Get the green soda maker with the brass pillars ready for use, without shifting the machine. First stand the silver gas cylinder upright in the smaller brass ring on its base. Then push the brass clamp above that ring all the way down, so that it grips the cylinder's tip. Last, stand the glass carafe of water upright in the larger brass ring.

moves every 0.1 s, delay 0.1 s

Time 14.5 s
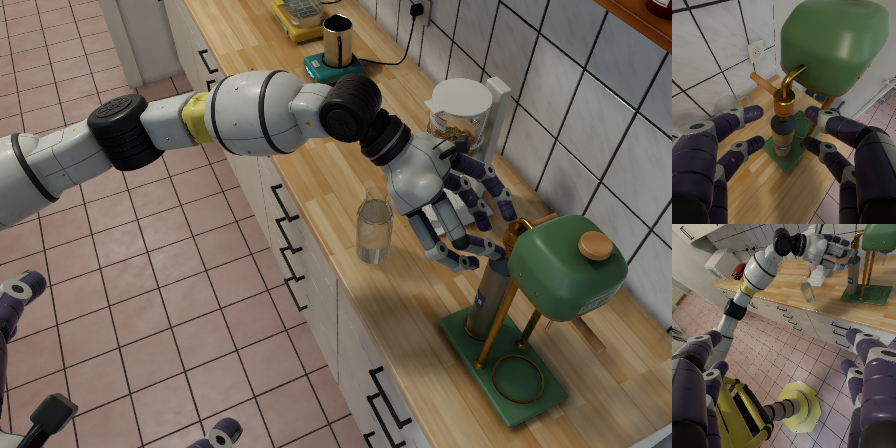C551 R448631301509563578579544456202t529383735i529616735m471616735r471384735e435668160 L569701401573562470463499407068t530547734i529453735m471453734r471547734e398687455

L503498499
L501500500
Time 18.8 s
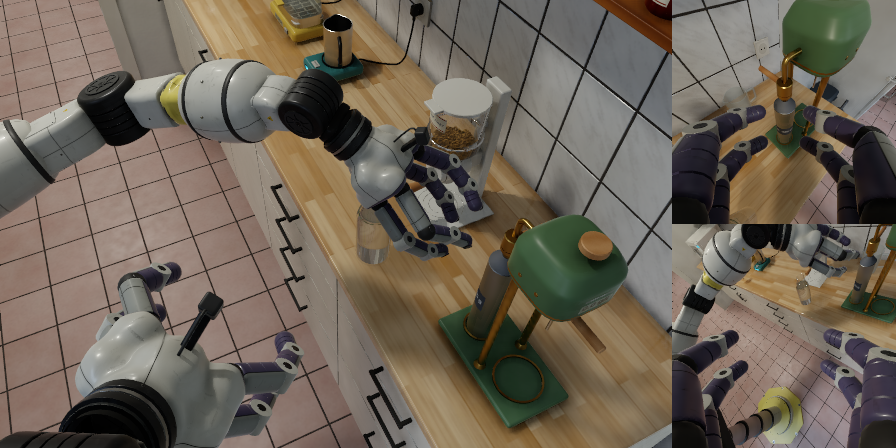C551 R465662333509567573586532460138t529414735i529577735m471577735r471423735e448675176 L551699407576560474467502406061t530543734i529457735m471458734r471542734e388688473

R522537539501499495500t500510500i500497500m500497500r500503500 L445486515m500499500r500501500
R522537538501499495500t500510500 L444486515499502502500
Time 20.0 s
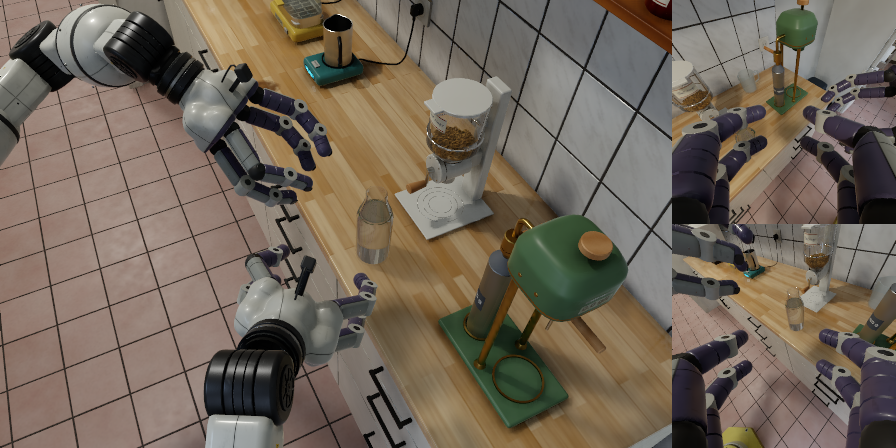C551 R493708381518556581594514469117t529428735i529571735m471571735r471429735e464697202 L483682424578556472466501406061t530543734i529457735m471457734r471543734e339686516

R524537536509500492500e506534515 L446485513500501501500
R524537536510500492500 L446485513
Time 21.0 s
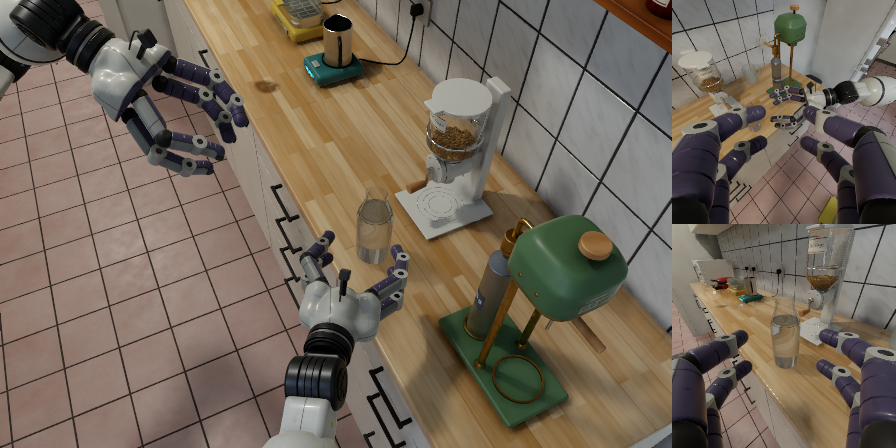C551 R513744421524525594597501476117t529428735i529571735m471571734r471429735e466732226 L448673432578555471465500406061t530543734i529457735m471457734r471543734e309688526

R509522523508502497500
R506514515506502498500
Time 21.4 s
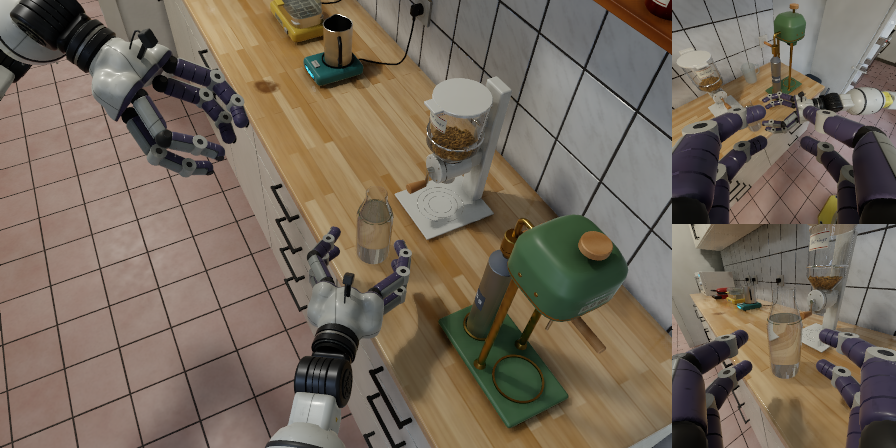C551 R516752430525515596597500475117t529428735i529571735m471571734r471429735e464745235 L448673432578556471465500406061t530543734i529457735m471457734r471543734e310688526

hold
hold
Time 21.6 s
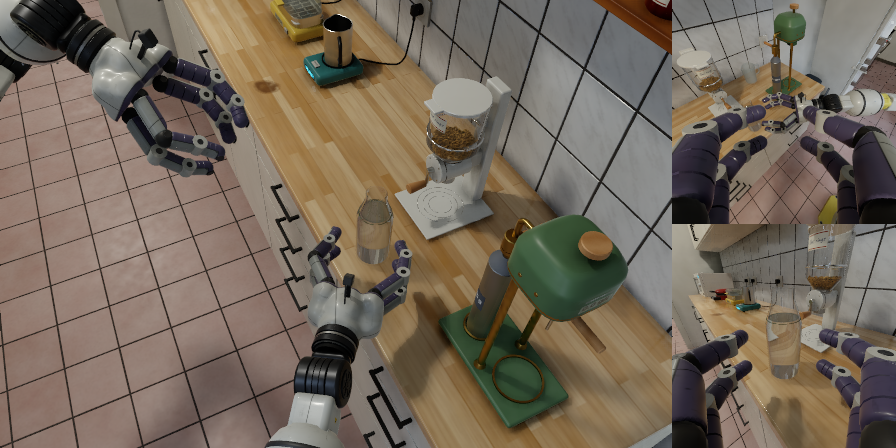C551 R516752430525514596597500474117t529428735i529571735m471571734r471429735e463747236 L448673432578556471465500406061t530543734i529457735m471457734r471543734e310688526

R502502506t500506500i500494500m500494500r500506500
R504504512t500512500i500488500m500488500r500512500
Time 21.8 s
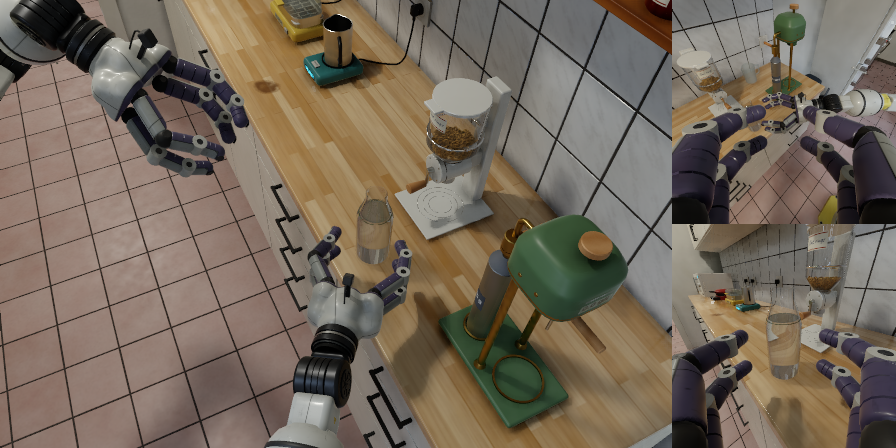C551 R516752430526514596597500474117t529429735i529571735m471571734r471429735e463748236 L448673432578556471465500406061t530543734i529457735m471457734r471543734e310688526

R506506520t500512500i500488500r500512500e501493520
R507507523t500505499i500492499m500491499r500509499
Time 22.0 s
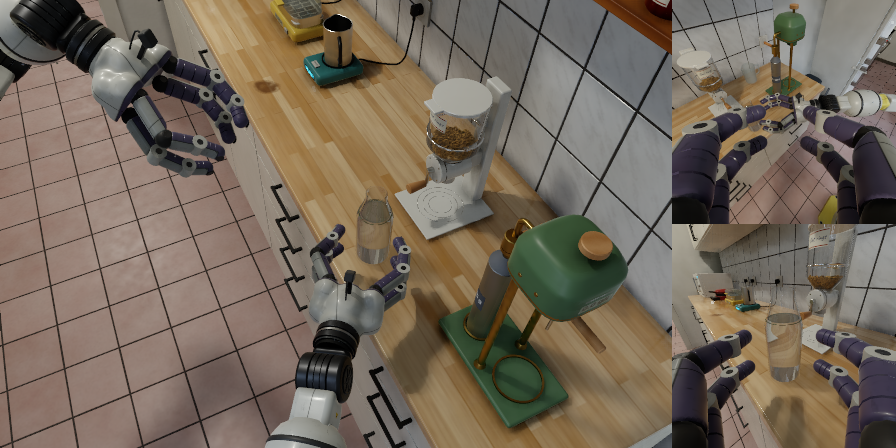C551 R517753433525514596597500474101t529437735i529563735m471563735r471437735e463748238 L448673432578556471465500406061t530543734i529457735m471457734r471543734e310688526

R508507526t500502500i500497500m500497500r500503500
R508508525t500506499i500491499m500491499r500509499
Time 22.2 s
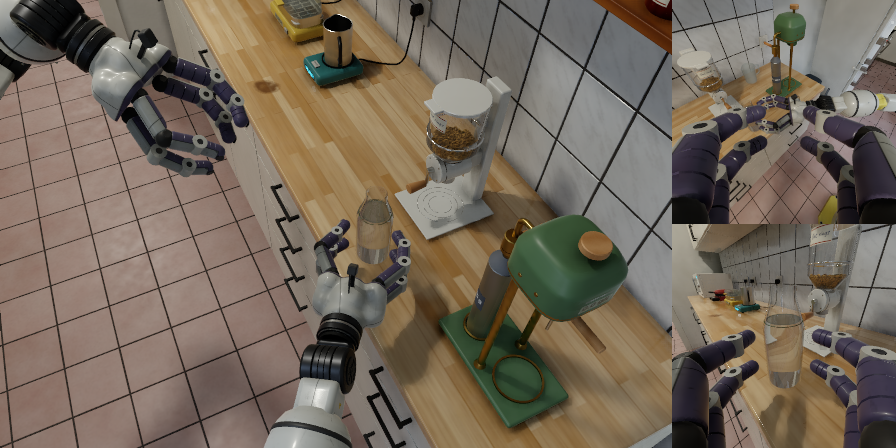C551 R518754438525514596597500475093t529440734i529559734m471559734r471442734e464745243 L448673432578556471465500406061t530543734i529457735m471457734r471543734e310687526

R507506522t500501500i500500501m500500501r500500501
R505504516
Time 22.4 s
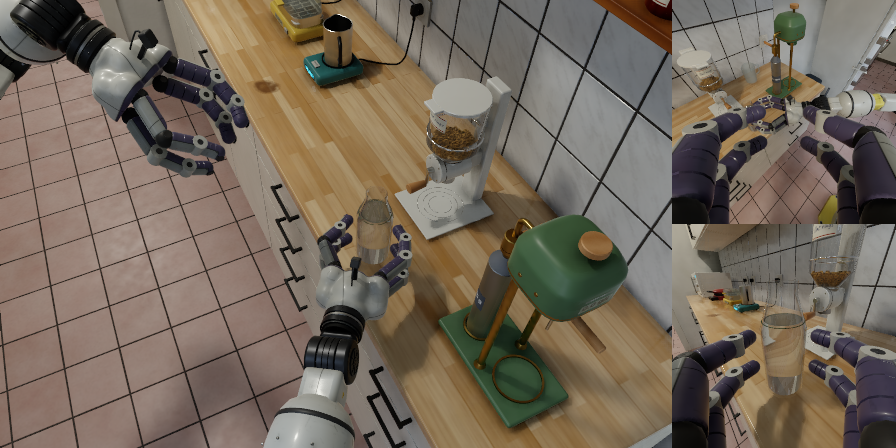C551 R520756444525514596597500475086t529444734i529555734m471555734r471445734e464742249 L448673432578556471465500406061t530543734i529457735m471457734r471543734e310687526

R503502508
Ri500502500m500502500r500498500
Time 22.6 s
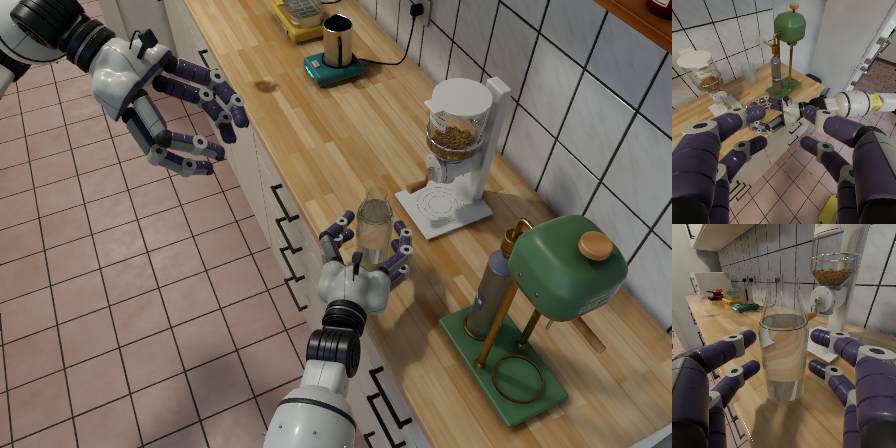C551 R521756447525514596597500474090t529442734i529558735m471557735r471443735e464741253 L448673432578556471465500406061t530543734i529457735m471457734r471543734e310687526

hold
R500500500
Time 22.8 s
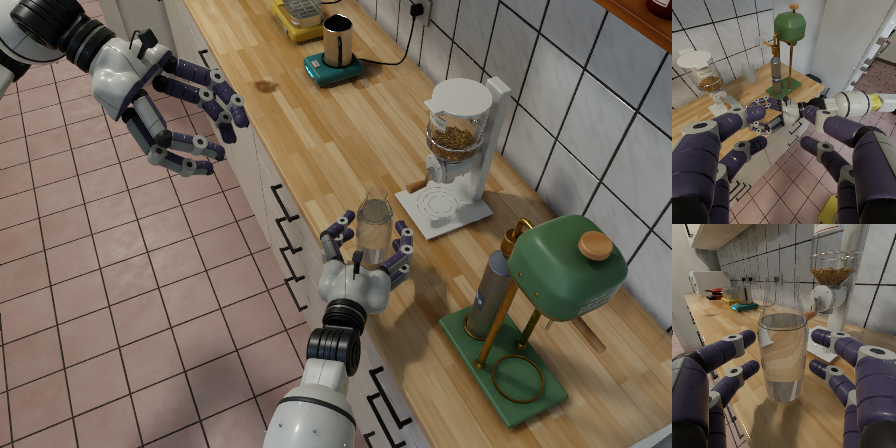C551 R521757447526514596597500474091t529442734i529558735m471558735r471442735e463741254 L448673432578556471465500406061t530543734i529457735m471457734r471543734e310687526

Rt500505501i500495500m500495500r500505500
hold
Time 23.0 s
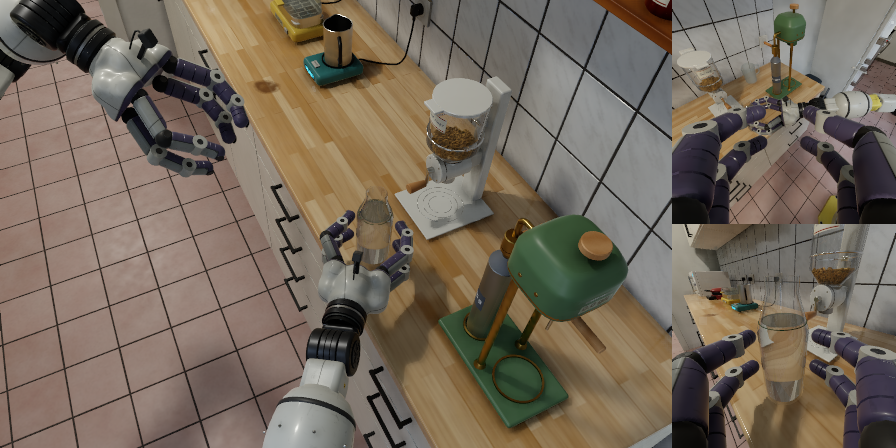C551 R521757447526514596597500474092t529442734i529559735m471558735r471442735e463742254 L448673432578556471465500406061t530543734i529457735m471457734r471543734e310687526

Rt500505500i500495500m500495500r500505500
Rt500506500i500495500m500495500r500506500
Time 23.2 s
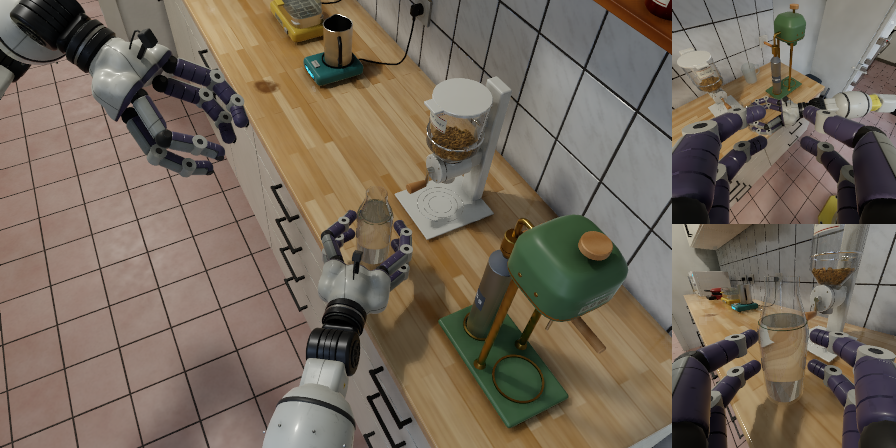C551 R521757447526514596597500474083t529446735i529555735m471555735r471446735e463742254 L448673432578556471465500406061t530543734i529457735m471457734r471543734e310687526

Rt500506500i500494500m500495500r500506500
Rt500500499i500494500m500494500r500506500
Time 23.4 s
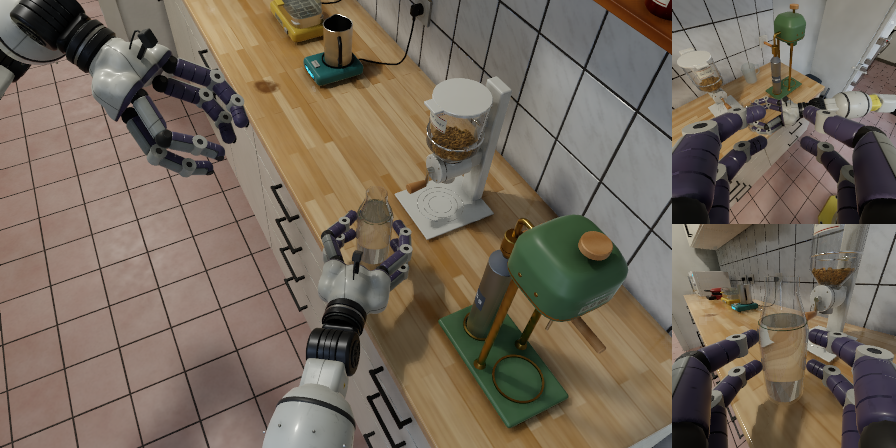C551 R521757447526514596597500474078t529448735i529552735m471552735r471448735e463742254 L448673432578556471465500406061t530543734i529457735m471457734r471543734e310687526

Rt500502499i500498499m500498499r500502499
Rt500511498i500487497m500487497r500514497
Rt500521496i500475494m500475494r500527493
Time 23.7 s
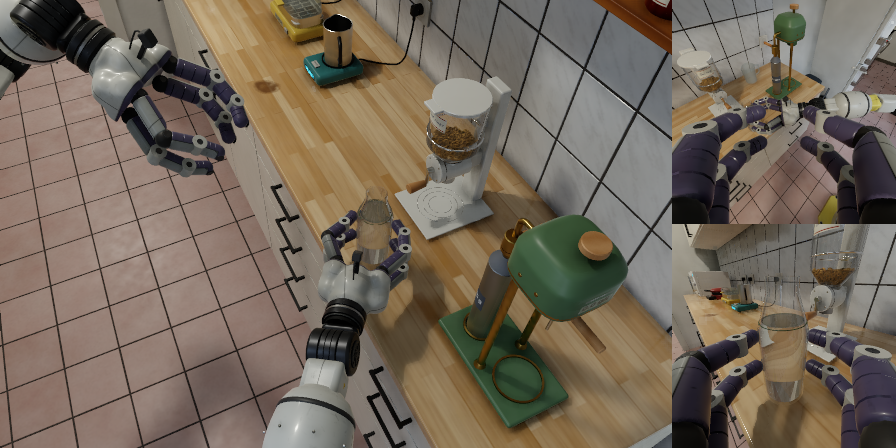C551 R521757447526514596597500474078t529448735i529551735m471551735r471449735e463742254 L448673432578556471465500406061t530543734i529457735m471457734r471543734e310687526

Rt500526494i500466491m500466491r500535491
R501499499
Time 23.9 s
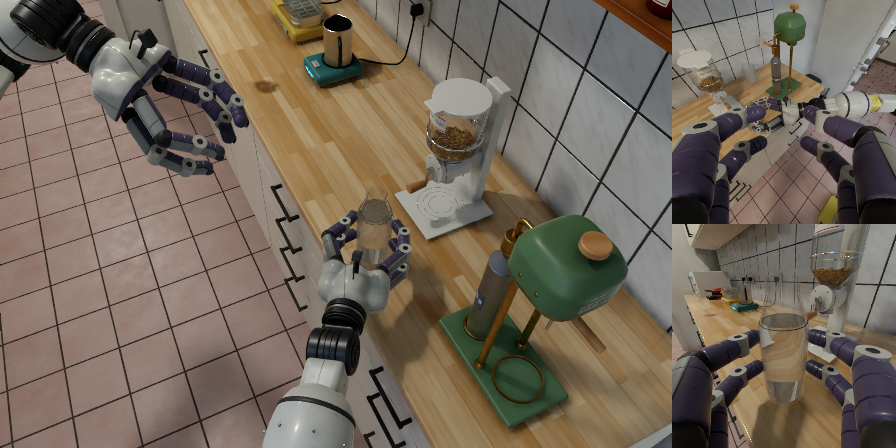C551 R520757447526514596597500474074t529450735i529550734m471550734r471451734e463742254 L448673432578556471465500406061t530543734i529457735m471457734r471543734e310687526

R500493498r500533491
R500486496
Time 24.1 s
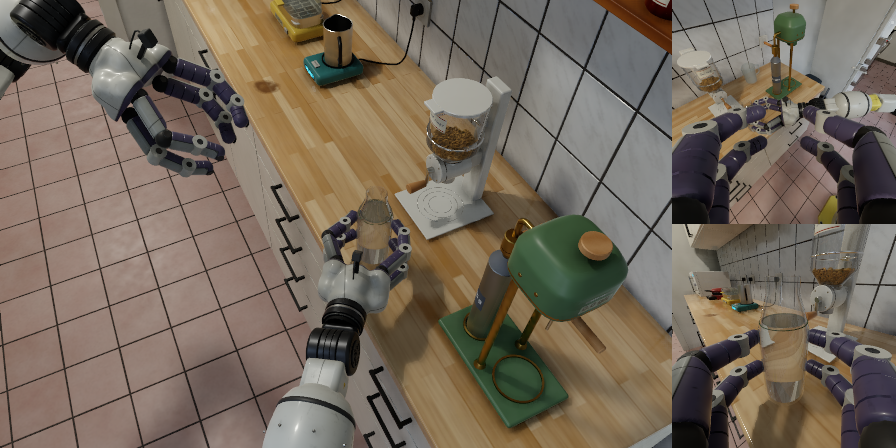C551 R521757447526514596597500474073t529451735i529550734m471550734r471451734e463742254 L448673432578556471465500406061t530543734i529457735m471457734r471543734e310687526

R500475492
R500466487
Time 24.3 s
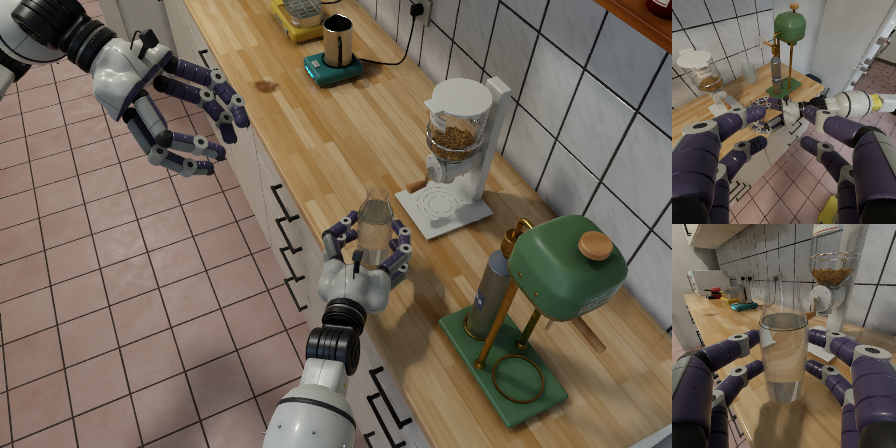C551 R521755446526515595596500474073t529451735i529550734m471550734r471451734e463742253 L449673432578556471465500406061t530543734i529457735m471457734r471543734e310687526

R503469477500499500500e509471476
R509480466498499500500e510463466
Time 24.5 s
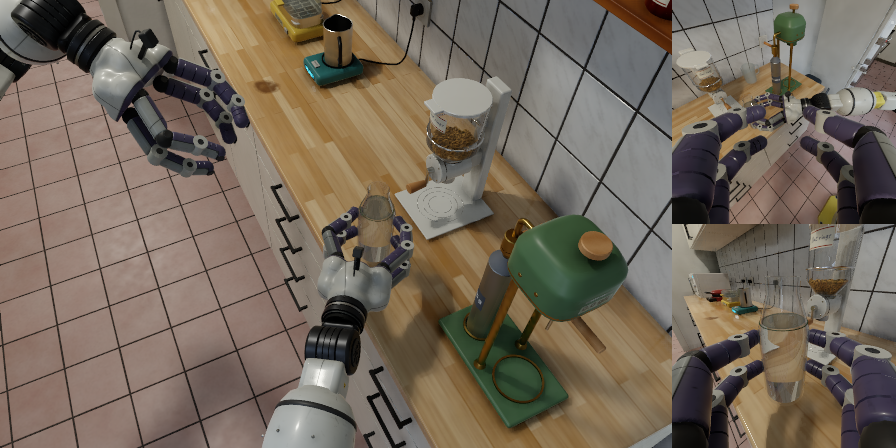C551 R521748443526515595596500474073t529451735i529550734m471550734r471451734e464740251 L448673432578556471465500406061t530543734i529457735m471457734r471543734e310687526

R515491456497499501500e510452459 L500500499
R516495450497499501500e509441457
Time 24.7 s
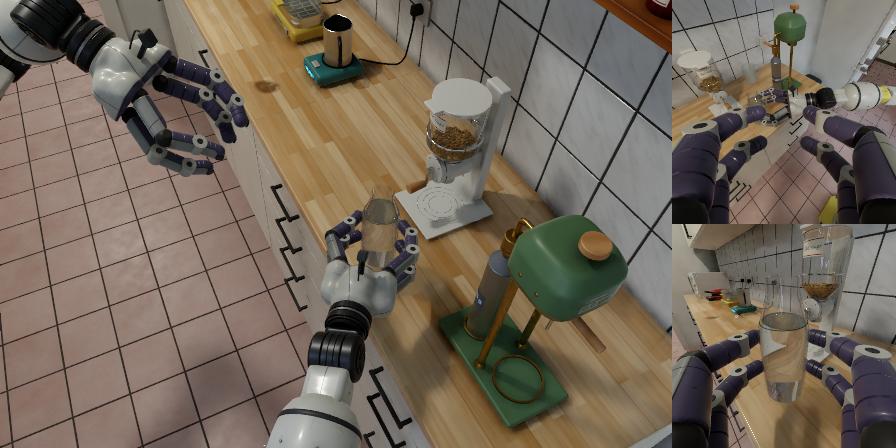C551 R524746435526517595596500473073t529451735i529550734m471550734r471451734e466734245 L448673433578556471465500406061t530543734i529457735m471457734r471543734e310688526

R517494449498499501500e505453458
R514495451497499501500e501475460
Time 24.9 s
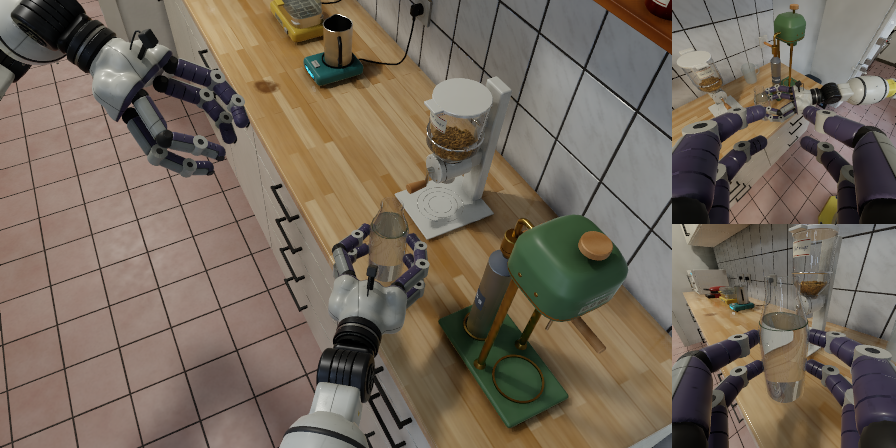C551 R528745425526519595596500474073t529451735i529550734m471550734r471451734e468726236 L449673432578555471465500406061t530543734i529457735m471457734r471543734e310688526

R513495453496499501500e497498461
R515494451496499501500
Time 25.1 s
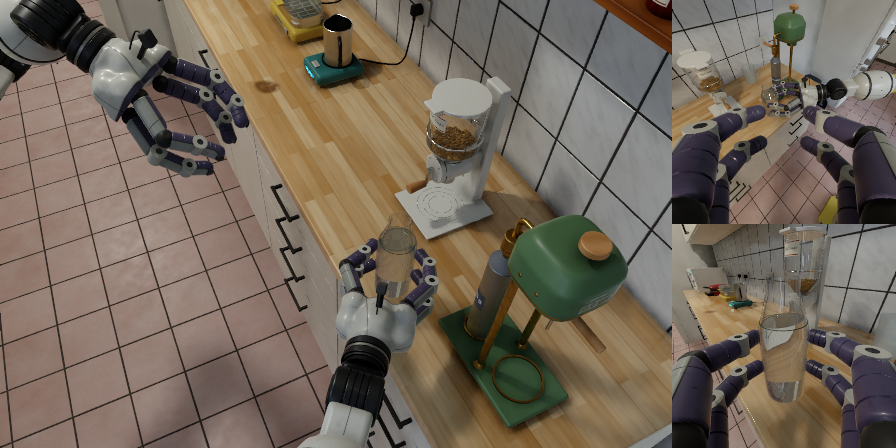C551 R531745415525521594597500474073t529451735i529550734m471550734r471451734e468719228 L448673432578556471465500406061t530543734i529457735m471457734r471543734e310688526

R518493448496499501500
R519494447497499501500
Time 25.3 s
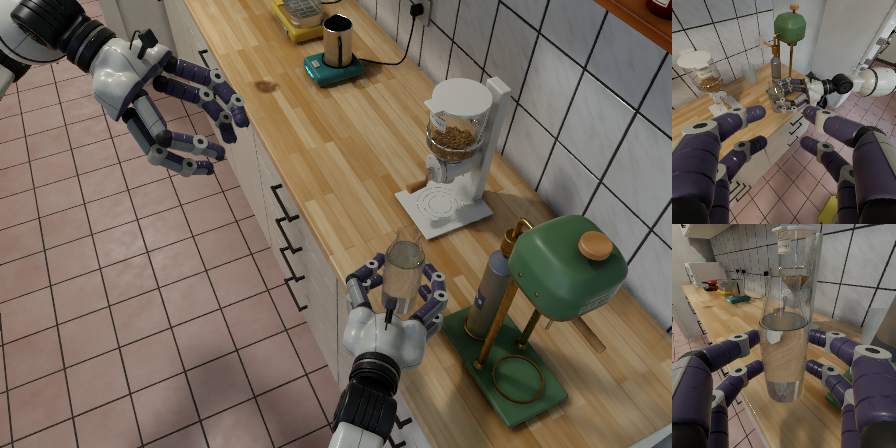C551 R534745405525524594597500474073t529451735i529550734m471550734r471451734e467721220 L448673432578555471465500406061t530543734i529457735m471457734r471543734e310688526

R522494447497500500500e492512466
R524495448497500501500e492510470
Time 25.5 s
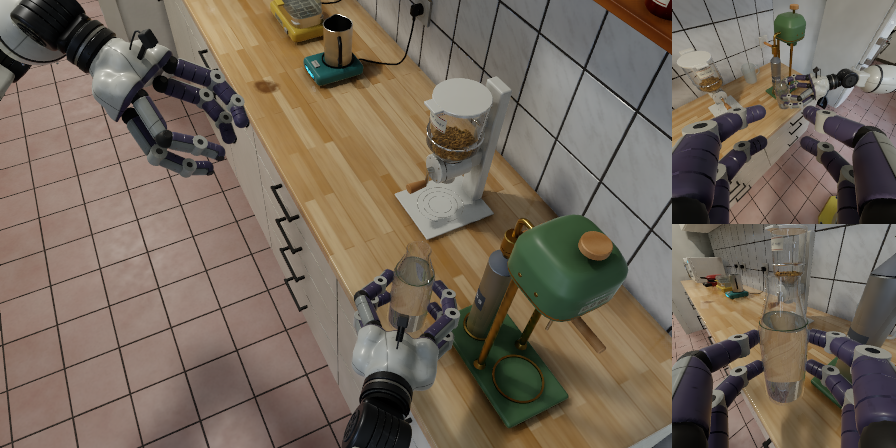C551 R538744394525528593597500474073t529451735i529550734m471550734r471451734e466724212 L448673432578555471465500406061t530543734i529457735m471457734r471543734e310688526

R526494450498500501500e493508475
R527496451497500501500e493505477
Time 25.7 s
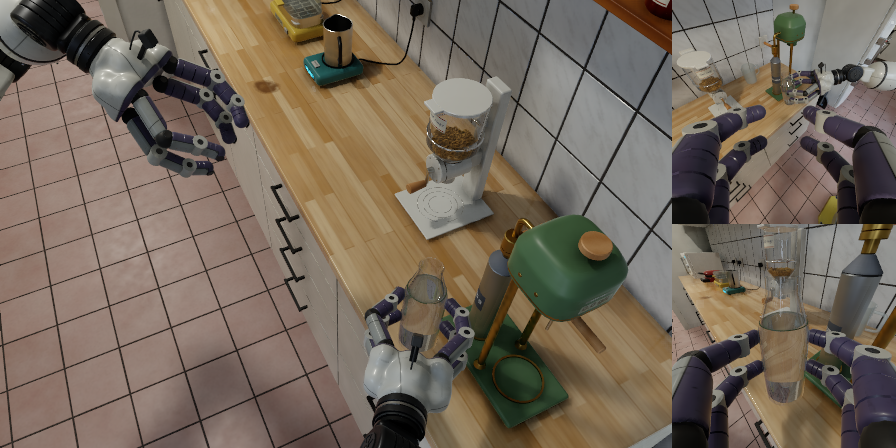C551 R543744384525530592597500474073t529451735i529550734m471550734r471451734e464725206 L448673432578556471465500406061t530543734i529457735m471457734r471543734e310688526

R530496450497500501500e494502480
R531494451497500501500e495501484
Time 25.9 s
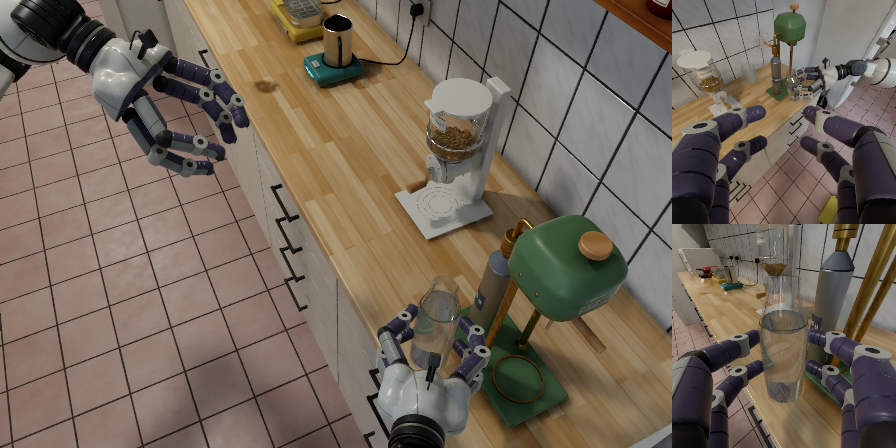C551 R549744374524533591597500475073t529451735i529550734m471550734r471451734e463726201 L449673432578556471465500406061t530543734i529457735m471457734r471543734e310688526

R533495452497500501500e496500488
R533496455497500501500e497500492
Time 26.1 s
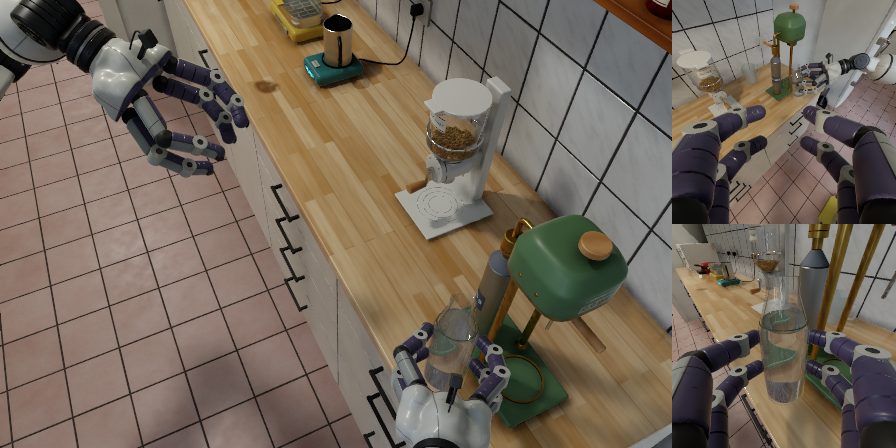C551 R555743364523536591597500475073t529451735i529550734m471550734r471451734e462727197 L448673432578556471465500406061t530543734i529457735m471457734r471543734e310688526

R535496454497501501500e499495494
R534495454497501501500e499494495
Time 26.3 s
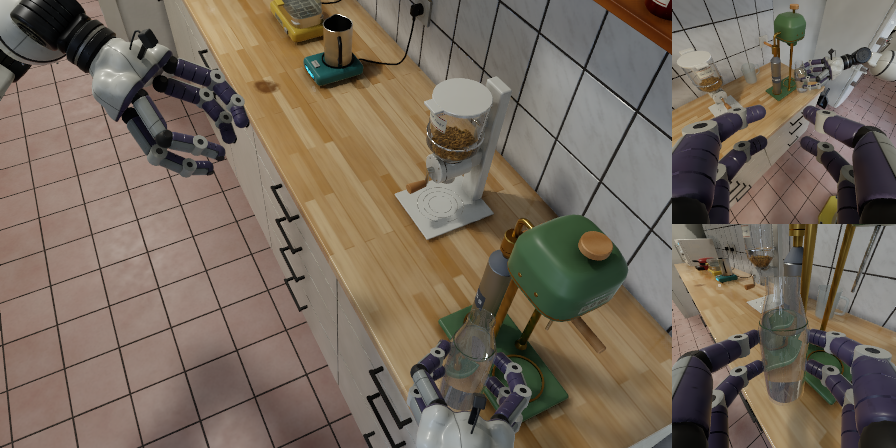C551 R562743355522538590597500476073t529451735i529550734m471550734r471451734e461727196 L448673432578556471465500406061t530543734i529457735m471457734r471543734e310687526

R534494455497501500500e500494498
R531495457496501500500e501492500
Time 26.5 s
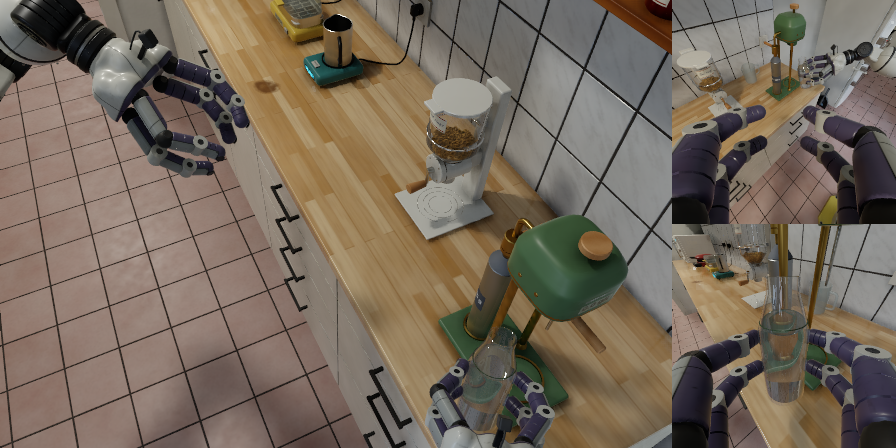C551 R569743346522540589597500476073t529451735i529550734m471550734r471451734e461726195 L448673432578556471465500406061t530543734i529457735m471457734r471543734e310688526

R529496465496502501500e503490505
R526496475495502501500e505487511
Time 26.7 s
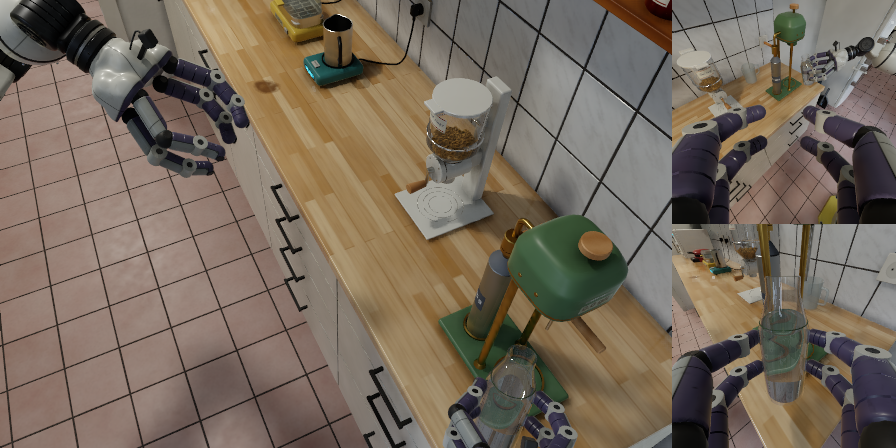C551 R576743337521543588597500476073t529451735i529550734m471550734r471451734e462725196 L449673432578556471465500406061t530543734i529457735m471457734r471543734e310688526

R522498491493501501500e508480521
R518501507490501502500
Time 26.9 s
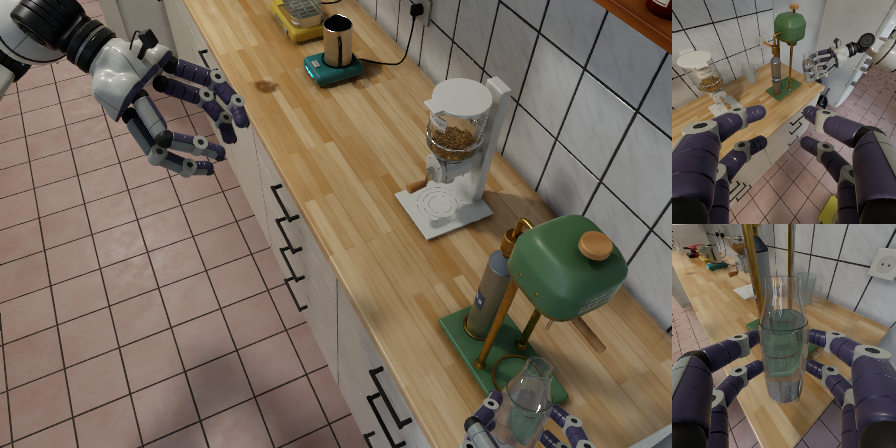C551 R581743332521546586597501476073t529451735i529550734m471550734r471451734e463723198 L449673432578556471465500406061t530543734i529457735m471457734r471543734e310687526

R514501517490502502500
R508499519492502501500
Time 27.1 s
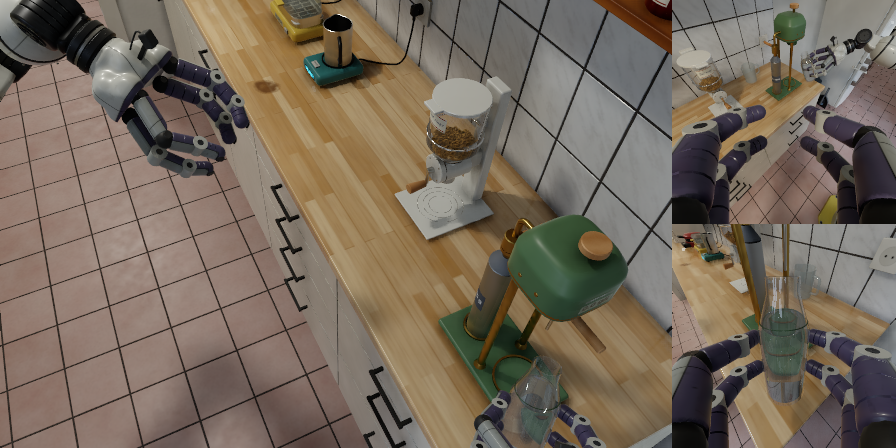C551 R584744334519552583597501477073t529451735i529550734m471550734r471451734e465718205 L449673432578556471465500406061t530543734i529457735m471457734r471543734e310688526

R504498512495502500500
hold
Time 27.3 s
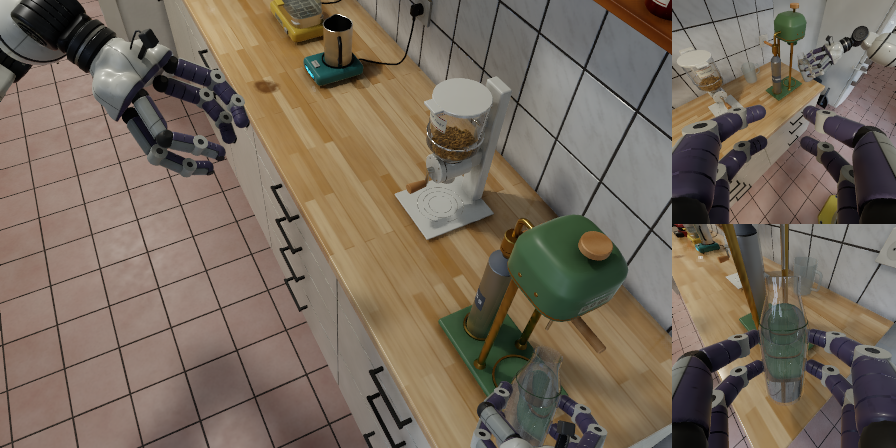C551 R585745338519556580597501477073t529451735i529550734m471550734r471451734e467715213 L448673432578556471465500406061t530543734i529457735m471457734r471543734e310688526

hold
L499500500
